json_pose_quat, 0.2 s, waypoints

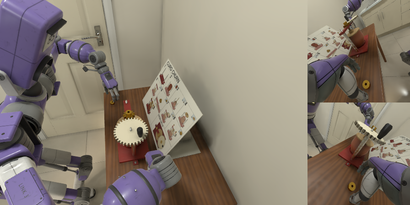R 496 -244 63, 0 0 -100, -1 100 0, 70, tips 15 4 124, 24 89 125, 7 89 125, -10 40 66. L 356 249 64, 0 0 -100, -50 86 0, 70, tips 15 -4 124, 23 -89 125, 6 -89 125, -10 -40 66. Base. Camera 431 -579 740, 15 72 -68, 98 -21 0
{"right": {"position": [0.496, -0.244, 0.063], "rotation": [0.002, 0.005, -1.000, 0.002], "gripper": 0.070, "thumb": [0.015, 0.004, 0.124], "index": [0.024, 0.089, 0.125], "middle": [0.007, 0.089, 0.125], "ring": [-0.010, 0.040, 0.066]}, "left": {"position": [0.356, 0.249, 0.064], "rotation": [0.001, 0.260, -0.966, 0.001], "gripper": 0.070, "thumb": [0.015, -0.004, 0.124], "index": [0.023, -0.089, 0.125], "middle": [0.006, -0.089, 0.125], "ring": [-0.010, -0.040, 0.066]}, "base": [0.000, 0.000, 0.000]}

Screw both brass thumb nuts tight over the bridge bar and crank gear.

{"right": {"position": [0.496, -0.245, 0.050], "rotation": [0.003, 0.000, -1.000, 0.002], "gripper": 0.064, "thumb": [0.015, 0.009, 0.124], "index": [0.024, 0.083, 0.125], "middle": [0.007, 0.084, 0.125], "ring": [-0.010, 0.040, 0.065]}, "left": {"position": [0.356, 0.250, 0.049], "gripper": 0.064, "thumb": [0.015, -0.009, 0.124], "index": [0.023, -0.084, 0.125], "middle": [0.006, -0.084, 0.125]}}
